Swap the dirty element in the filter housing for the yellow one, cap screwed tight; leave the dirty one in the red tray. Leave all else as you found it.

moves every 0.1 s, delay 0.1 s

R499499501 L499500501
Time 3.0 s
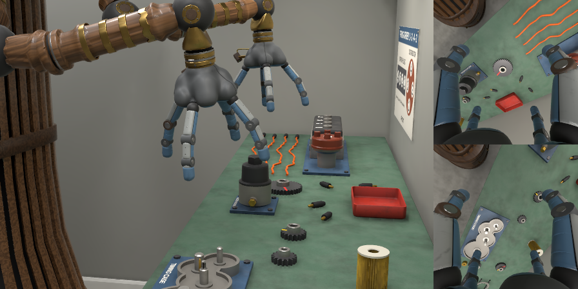C512 R501563550513598511590493456195t500390679i609500679m500609679r391500679e389512556 L540559691508599492502508600195t500610679i610500679m500390679r390500679e440499654

Re504501504
Re507506513
R500499503e508508518 L499499502
Re508507519
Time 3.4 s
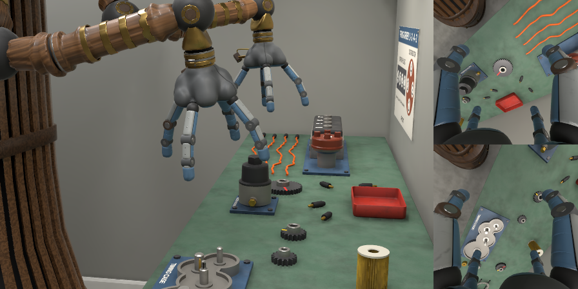C512 R501563550513598512590493456195t500390679i609500679m500609679r391500679e391514561 L540559691508599492502508600195t500610679i610500679m500390679r390500679e440499654

R499499502e508506518
Re508506517
Re508505516
Re508504515
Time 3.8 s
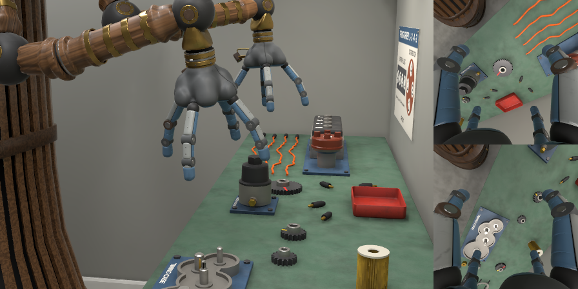C512 R501563550513598512590493456195t500390679i609500679m500609679r391500679e393517568 L540559691508599492502508600195t500610679i610500679m500390679r390500679e440499654

Re508503514
Re508503513
Re508502512
Re508502512
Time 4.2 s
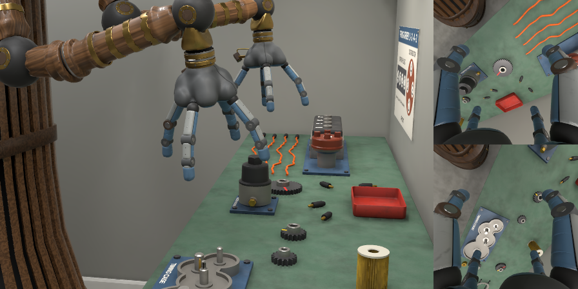C512 R501563550513598512590493456195t500390679i609500679m500609679r391500679e395519575 L540559691508599492502508600195t500610679i610500679m500390679r390500679e440499654

Re508501512
Re508501511
Re507500510
Re507500510
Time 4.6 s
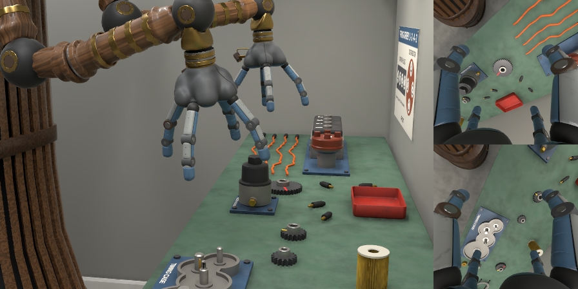C512 R501563550513598512590493456195t500390679i609500679m500609679r391500679e398520582 L540559691508599492502508600195t500610679i610500679m500390679r390500679e440499654

hold
hold
hold
R492500489497509499500t500503500i497500500m500497500r503500500 L507501494498492497500t500497500i496500500m500503500r504500500
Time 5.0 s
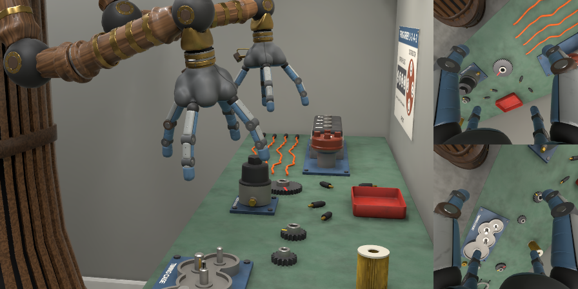C512 R501563550513598512590493456195t500390679i609500679m500609679r391500679e399520584 L540559691508599492502508600195t500610679i610500679m500390679r390500679e440499654

R484501477495519498500t500509500i491500500m500491500r509500500 L515502487496484494500t500491500i491500500m500509500r509500500
R477501468494526496500t500512500i488500500m500488500r512500500 L520502481493478491500t500488500i488500500m500512500r512500500e501484482
R474502463493530494500t500510500i489500500m500489500r511500500 L523503478491474490500t500490500i489500500m500511500r511500500e500481480
R473503460494532492500t500507500i489500500m500489500r511500500 L526503476490473490500t500492500i489500500m500511500r511500500e500480481
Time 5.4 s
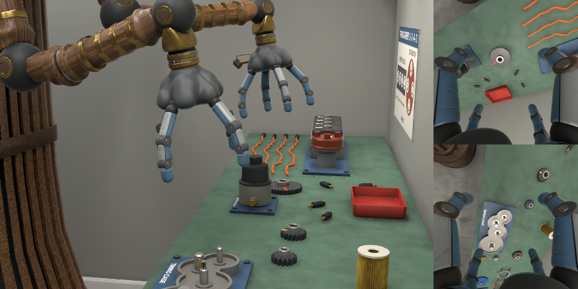C512 R492564536520598497567484428175t500402679i597500679m500597679r403500679e391524589 L549561683522597487472519594176t500598679i597500679m500402679r403500679e440493647

R473503459494533491500t500505500i489500500m500489500r511500500 L527503476489473490500t500495500i489500500m500511500r511500500e501480482
R473503460494533490500t500505500i489500500m500489500r511500500 L527504476486473490500t500495500i489500500m500511500r511500500e502480483
R473503460495532488500t500506500i489500500m500489500r511500500 L527505476485473490500t500494500i489500500m500511500r511500500e503480484
R473503460496532486500t500507500i489500500m500489500r511500500 L527504477484474491500t500493500i489500500m500511500r511500500e504481487
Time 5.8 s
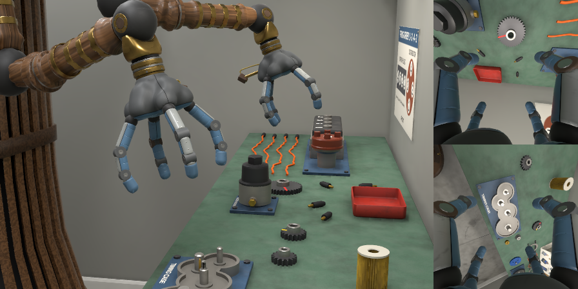C512 R482566519528594480527473408158t500408679i586500679m500586679r414500679e384526594 L561562673539590482444539574158t500592679i586500679m500414679r414500679e440486641

R473503460496531484500t500508500i489500500m500489500r511500500 L525503478484476491500t500492500i488500500m500511500r511500500e505484490
R474503461497529483500t500509500i489500500m500489500r511500500 L521503482486480493500t500491500i488500500m500511500r512500500e506486492
R474503462497528483500t500509500i489500500m500489500r511500500 L516502486488485494500t500491500i488500500m500512500r512500500e506490495
R478502468498523484500t500509500i488500500m500488500r512500500 L509501493493492496500t500491500i488500500m500512500r512500500e504495498
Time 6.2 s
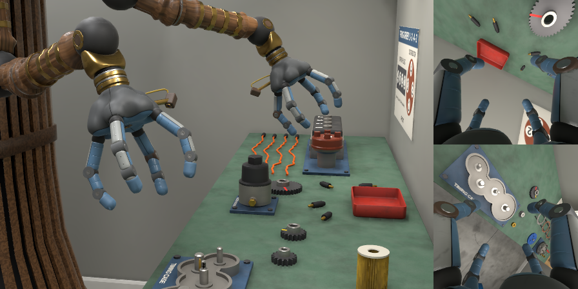C512 R471567501536585462476469408135t500418679i573500679m500573679r427500679e376528601 L572564663555581479430558541135t500581679i572500679m500427679r427500679e442478636

R483501475499517487500t500509500i488500500m500488500r512500500 Lt500491500i488500500m500512500r512500500e502499500
R490500487499510492500t500509500i488500500m500488500r512500500 Lt500491500i488500500m500512500r512500500
R497499497t500511500i488500500m500488500r512500500 L499499503500500500500t500489500i495500500m500505500r505500500
Rt500512500i489500500m500489500r511500500 Lt500488500i495500500m500505500r505500500
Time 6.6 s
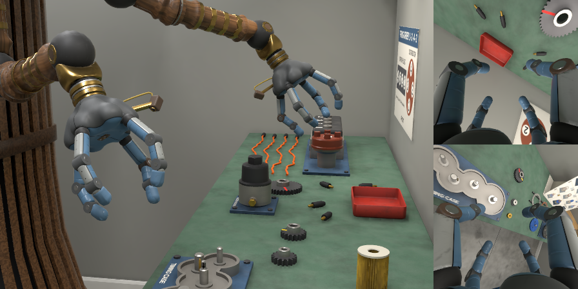C512 R465568491539579453452474416110t500430679i559500679m500559679r441500679e372529604 L573564662558579478430562536110t500570679i559500679m500441679r441500679e443477635

Rt500512500i494500500m500494500r506500500 Lt500488500i497500500m500504500r503500500
Rt500512500i496500500m500496500r504500500 Lt500498499i495500499m500505499r505500499
Rt500502499i496500499m500496499r504500499 Lt500492498i484500496m500516496r516500496
R499498502t500508498i485500496m500485496r515500496 Lt500496500i499500500m500501500r501500500
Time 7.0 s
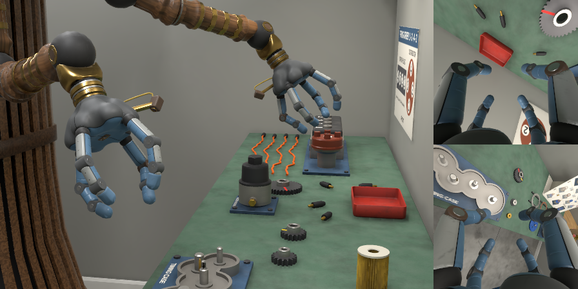C512 R465568491539579453452473416086t500445679i550500679m500551679r450500679e372529604 L573564662558579478430561536092t500559678i552500678m500448678r448500678e443477635

R499497503t500505500i499500500m500499500r501500500 L498499502t500492499i492500498m500508498r508500498
Rt500507499i494500498m500494498r506500498 Lt500499501i508500502m500493502r493500502
Rt500502501i507500502m500507502r493500502
Lt500502501
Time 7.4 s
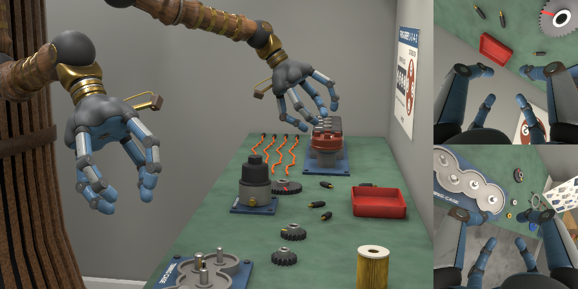C512 R465567491539579453452473416074t500450678i544500677m500544677r456500677e372529605 L573564662558579478430561536084t500553678i550500678m500450678r450500678e442477635

hold
Li501500500 B501499503
Lr499500500 B505497514
B511494528
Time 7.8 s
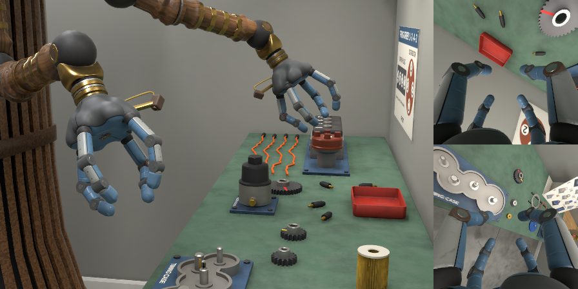C512 R466567492540579453453473416079t500450679i549500679m500549679r451500679e372529605 L573564663558579479429561535089t500555679i555500679m500446679r446500679e443477635

B516491542
B521488553
B525486562
B527485568
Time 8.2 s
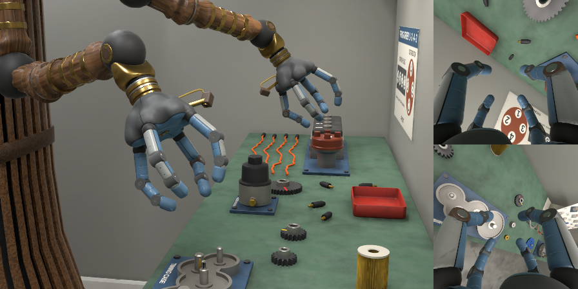C512 R503568502547579460468473409080t500450679i549500679m500549679r451500679e391529598 L580564689561579489425561523089t500555679i555500679m500446679r445500679e456477640

B528485572
B527486571
B526486567
B523487561
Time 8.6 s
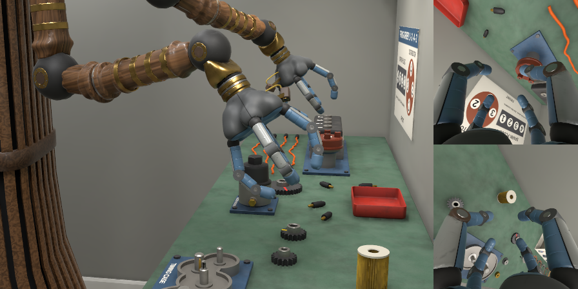C512 R546568525554579471488473404080t500450679i549500679m500549679r451500679e416529595 L581564724562579501421561507089t500555679i555500679m500446679r445500679e470477649

B520489552
B515492539
L498498501 B509495525
B504498511
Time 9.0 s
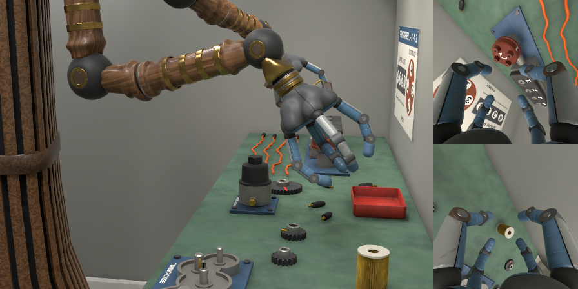C512 R568568542557579478500473404080t500450679i549500679m500549679r451500679e431529595 L579564744561579509421561497089t500555679i555500679m500446679r445500679e478477656

hold
hold
hold
hold
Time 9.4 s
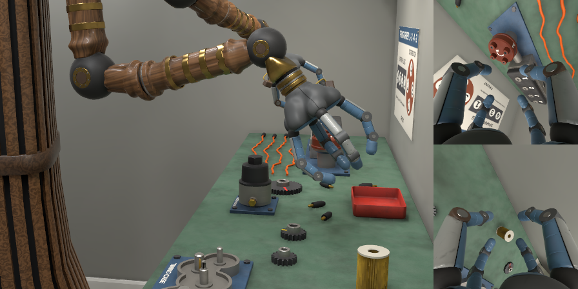C512 R568567543558579478500473404080t500450679i549500679m500549679r451500679e431529596 L577563745561579509421562496089t500555679i555500679m500446679r445500679e478477657

hold
hold
hold
hold
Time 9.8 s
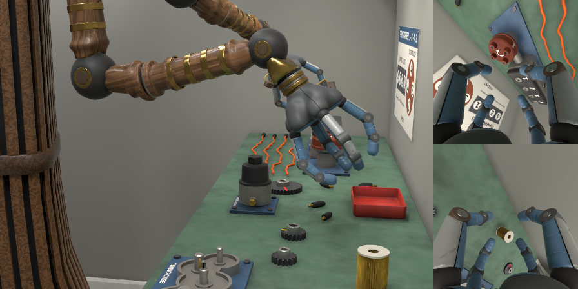C512 R569568543557579478500473404080t500450679i549500679m500549679r451500679e432529595 L578564745561579509421561496089t500555679i555500679m500446679r445500679e478477657

L498499501
R499503501e503504499 L499504501e502504502
R499511501e503511499 L499511501e502511502
R499515500e503517499 L499516501e501516501
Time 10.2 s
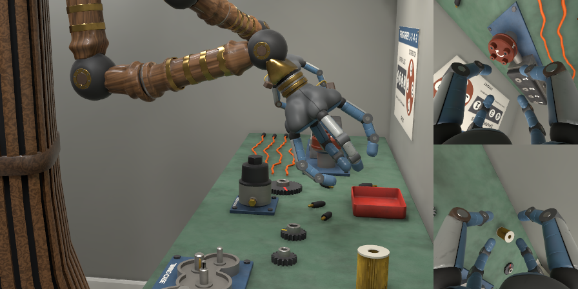C512 R569569543557579478500473404080t500450679i549500679m500549679r451500679e432529595 L578565745561579509421561496089t500555679i555500679m500446679r445500679e478477657

R500513501e503515499 L499514501e501515501
R499506501e502508498 L499507501e501508501
R498500501
hold
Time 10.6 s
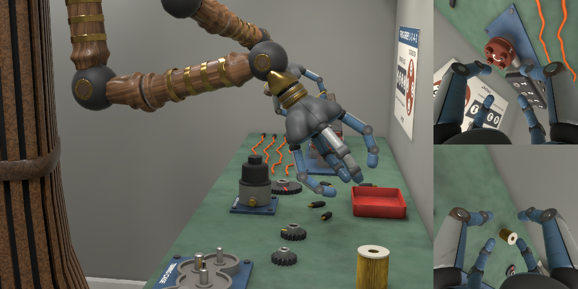C512 R569574543557579478500473404080t500450679i549500679m500549679r451500679e432535595 L578570745561579510421561496089t500555679i555500679m500446679r445500679e478483657

L498499501
hold
L499500500
L494500491504507501500
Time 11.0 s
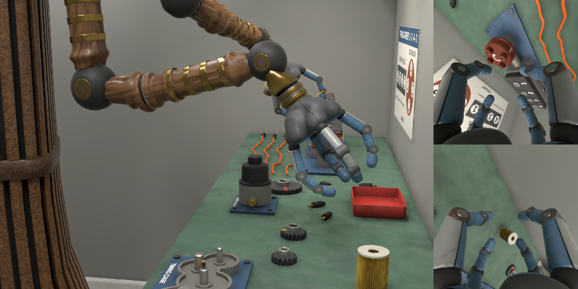C512 R569574543557579478500473404080t500450679i549500679m500549679r451500679e432535595 L578570745561579509421561496089t500555679i555500679m500446679r445500679e478483657

L488499479509516502500
L484498468514524502500e463526486
L481499461517529501500e454530487
L479500458518531501500e448533491
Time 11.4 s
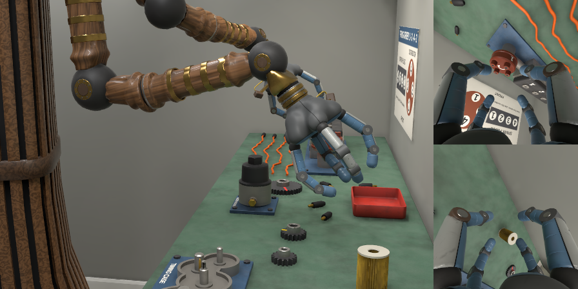C512 R569574543557579478500473404080t500450679i549500679m500549679r451500679e432535595 L573570734561579506423557528089t500555679i555500679m500446679r445500679e468490652

L479500457518532501500e447533497
L479501457518533501500e447532503
L479501458518533500500e447531508
L479501458518533499500e448529512
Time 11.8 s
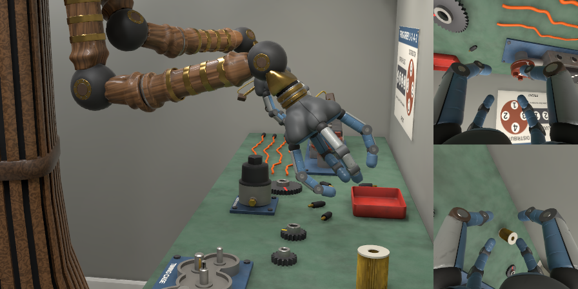C512 R569574543557579478500473404080t500450679i549500679m500549679r451500679e432535595 L563570712561579498453538580089t500555679i555500679m500446679r445500679e437508651

L478501457518533498500e450527517
L478500457518533499500e454524520
L479500457518532500500e464518517
L480500457519532502500e474512514
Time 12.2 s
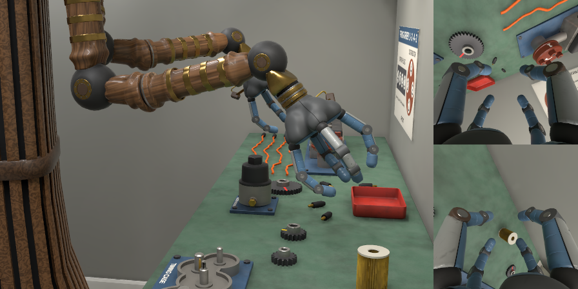C512 R568574543557579478500473404080t500450679i549500679m500549679r451500679e432535595 L554570692559580491500512599089t500555679i555500679m500446679r445500679e416518658

L481500457519532504500e481512516
L482500459519531507500e491512520
L482500460519531509500e501510519
L482500461518531511500e509507515
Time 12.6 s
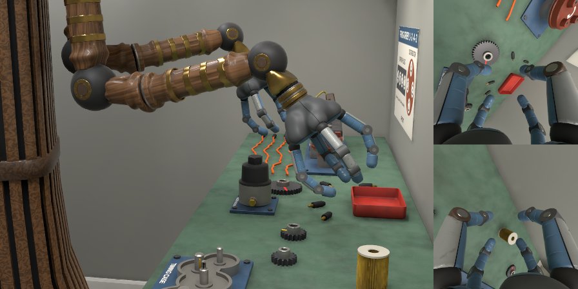C512 R569574543557579478500473404080t500450679i549500679m500549679r451500679e432535595 L545571674547588491546485587089t500555679i555500679m500446679r445500679e410523666

L482501462516532512500e516503508
L482501462514532513500e520498500
L483500461513532513500e521493492
L483500461511533513500e522490487
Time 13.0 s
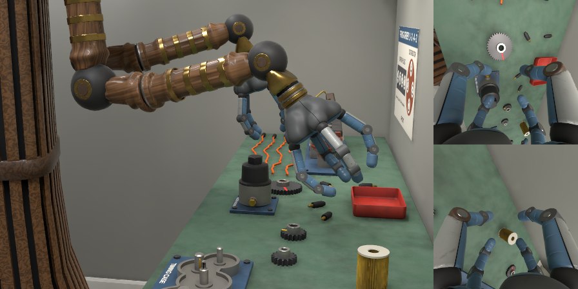C512 R569574543557579478500473404080t500450679i549500679m500549679r451500679e432535595 L537572656525597495585480550089t500555679i555500679m500446679r445500679e417523667

L483500461509534514500e523489485
L484501464506532513500e524493494
L485503468504528512500e524496501
L489510479502520509500
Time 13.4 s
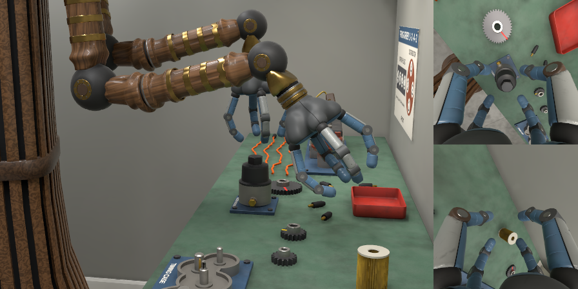C512 R569574543557579478500473404080t500450679i549500679m500549679r451500679e432535595 L530573640504600500600496502089t500555679i555500679m500446679r445500679e426520664

L494515489500511505500
L496512496499504502500
L497504499499501500500
hold
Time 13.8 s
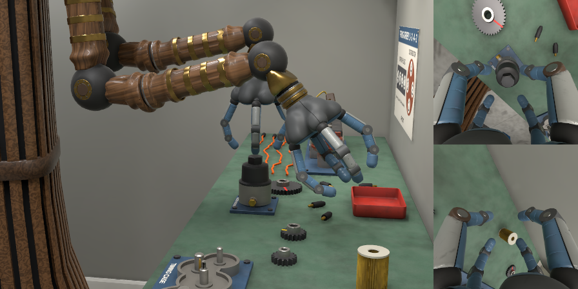C512 R569574543557579478500473404080t500450679i549500679m500549679r451500679e432535595 L528578637499600500600501491089t500555679i555500679m500446679r445500679e428520665

hold
hold
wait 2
L499510499
L500521497
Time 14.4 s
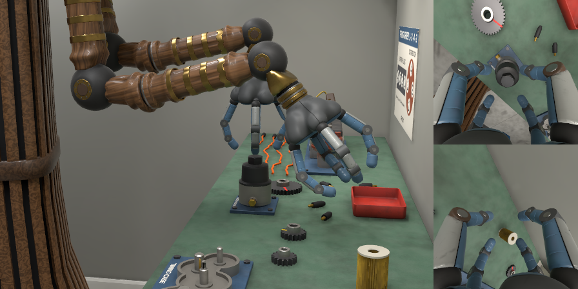C512 R569574543557579478500473404080t500450679i549500679m500549679r451500679e432535595 L528578637500600500600500492089t500555679i555500679m500446679r445500679e428520665

L499528497
L499530498t500497500i497500500m500503500r503500500
L499526500t500491500i492500500m500509500r509500500
L499518501t500488500i488500500m500512500r512500500
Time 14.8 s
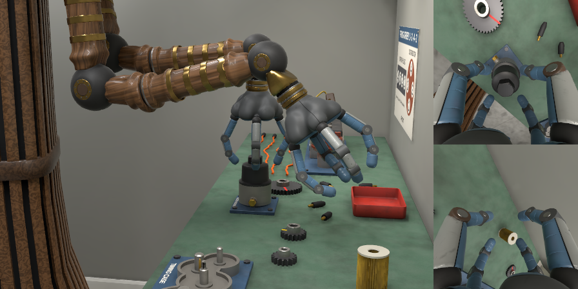C512 R569574543557579478500473404080t500450679i549500679m500549679r451500679e432535595 L528591635499600500600501492087t500553679i554500679m500447679r447500679e429521667

L499508501t500488500i488500500m500512500r512500500
L498502501t500488500i488500500m500513500r512500500
Lt500499499i499500499m500502499r502500499
Lt500493496i489500495m499514494r513500494
